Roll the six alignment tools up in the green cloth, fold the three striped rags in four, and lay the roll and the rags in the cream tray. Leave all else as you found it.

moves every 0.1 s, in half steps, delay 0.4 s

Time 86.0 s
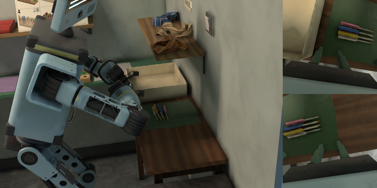C527 R485743650550587506513500401043e478693573 L479743698550586506512500401045e416711762

R500510500 L500510500e508490505
R500508500 L500508500e506492505
R500506500 Le504496502
L500502500
hold
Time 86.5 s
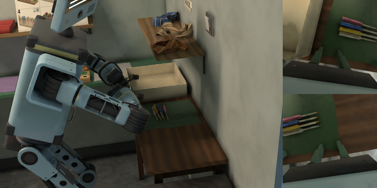C527 R484748650550587506513500401043e479693574 L478748697550587507513500401045e419707764

hold
R500504500 L500504500
R500506500 L500506500e506492503
L500506500500500500497
hold
hold
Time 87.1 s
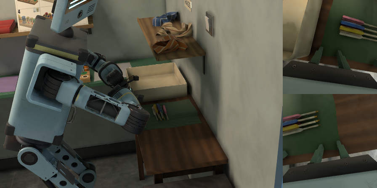C527 R484749650550587506513500401043e478693574 L478749697550587507513500401045e420706765

L500506500500500502496
L500506500502500502509
hold
hold
hold
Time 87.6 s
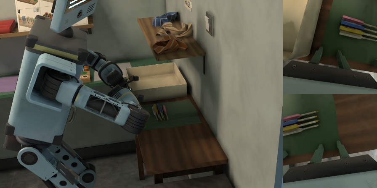C527 R484749650550586506513499401043e478693574 L478749697550586506513500401042e421705765

R500506502502500502495 L500506500500500502495
R500506504502500502490 L500506496500500502490
R500506504 L500506496
R499506506500500500493 L500504496502500500493
R499506506 L500504496
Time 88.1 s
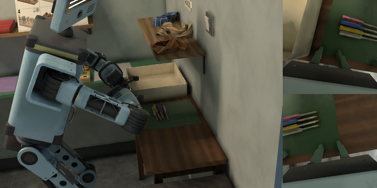C527 R484749650550586506513500401039e478693574 L478749697550586506513500401040e421705765

R500506504500500502495 L500506496500500500495e508498499
R499506506 L501506494e508496499
R499506506500500502494 L501504494500500502494
R499506506 L501504494
R498506504500500500494 L500504496500500502495
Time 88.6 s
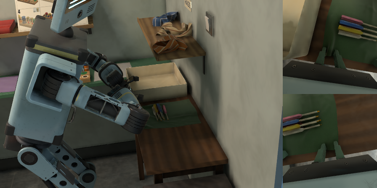C527 R484749651550586506513500401022e478693575 L478749696550586507513500401022e422705764

R497506506 L501504494
R500506504500500502497 L500504496502500500496
R500506504 L500504496
R500506504 L500504496
R499506506 L500504496500500502495e506496499
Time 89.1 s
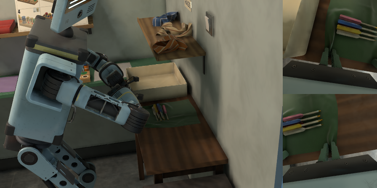C527 R484749653550586506513500401011e478694577 L478749695550587506513500401011e423706763

L501504494e508496499
hold
R498506502
hold
hold
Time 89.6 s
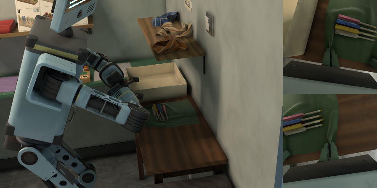C527 R484749654550587506513500401007e478694578 L479749693550586507513500401002e425705762

hold
hold
R502496500 L502494500
R506486501500500504500 L504484500500502504500
R512472501499500506500 L512470501499500506500
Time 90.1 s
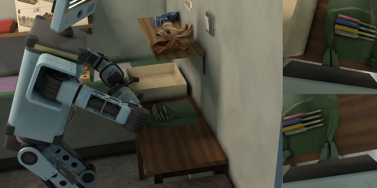C527 R483749654550587506513500401007e478694578 L479749693550586507513501401002e425706762

R516466502499500508500 L516464502499500506500
R524464503499500508500 L522464502497500508500
R530468503499500510500 L528466503499500510500
R534474504499500512500 L532472504499500512500
R536480504499500512500 L536478504498500514500
R538486504498500514500 L538486506498500514500
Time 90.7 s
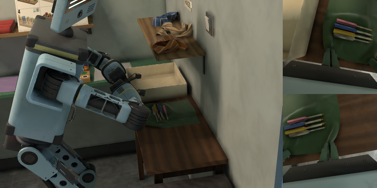C527 R486742655546589506513500401007e480690577 L481742693546589506513500401002e429703762

R540490504498500514500 L540490506498500514500
R542496505496500516500 L542494505496500516500
R542500507496500518500 L542498505496498518500
R540502504498500520500 L542502507498498520500
R538506504498500522500 L540506506498500522500
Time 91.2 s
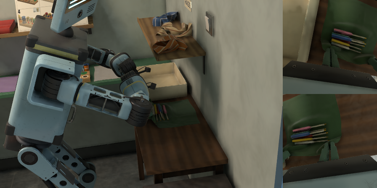C527 R496736656535594505513500401007e483685577 L491736695535594505513500401002e437699759

R538512504497500526500 L538510504497500524500
R534516504495498528500 L536516506497500526500
R528516503495498524500 L528514505497500524500
R518512502498500518500 L520512502498500518500
R508506501 L510506501499500510500
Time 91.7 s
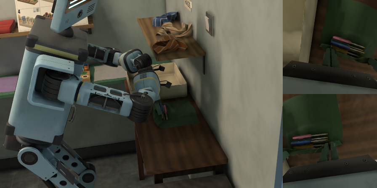C527 R507737657517599502513500401007e484683582 L502737696516599502513500401002e445696753

R502504500500500502500
hold
hold
R504502500500500504500 L504502500500500502500
R508504499499500508500 L508504501499500506500
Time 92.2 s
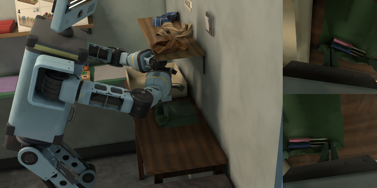C527 R512740658500600500513500401007e484682587 L507740697500600500513500401002e450694748

R512504499497500510500 L514506502499500510500
R516506500497500512500 L516506502496500514500
R516508502498500514500 L516508502496500514500
R514508502498502514500 L514508502499500512500
R512508499498500514500 L514508504499498512500
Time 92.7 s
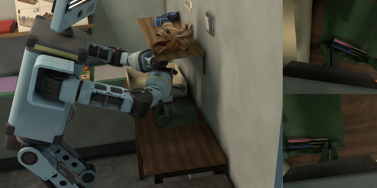C527 R513740658497600500513500401007e484682588 L508740697498600500513500401002e451694747

R512508499499500512500 L512508503499500512500
R508508501499500510500 L508508503499500510500
R506506501497500506500 L506504501499500506500
L502502500500500504500
R500500500500500500500
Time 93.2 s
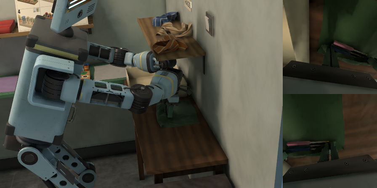C527 R517742658483599498513500401007e483681597 L512742698484599498513500401002e456692740

hold
hold
hold
R504504498 L504504502
R508508499 L508508503
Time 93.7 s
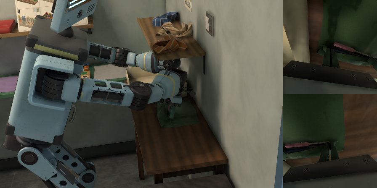C527 R518743658480598497513500401007e482681600 L513743698479598497513500401002e457691738

R508508501500500502500 L510510503
R506508501 L508508503
L504506502
R502502498
R502500500
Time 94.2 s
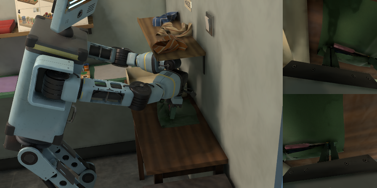C527 R519744658479598497513500401007e482681601 L514744698479598497513500401002e458691737

hold
hold
R500500496500500500505 L500502504500500500510
R501500494500500500520 L499502506500500500525
R503500490 L501502508
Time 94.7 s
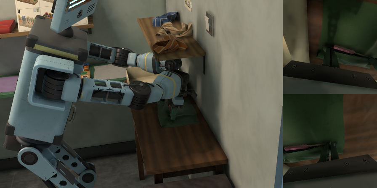C527 R520745658479598497513500401007e482681602 L515745699480598497513500401002e458691737

R507498491500500498510 L503500508500500500511
R513492495501500492500 L509492509501500494500
R518484500502500486503 L515484506502500486503
R520478502502500478500 L522478502503500476500
R524478503503500472503 L524476501503500472503
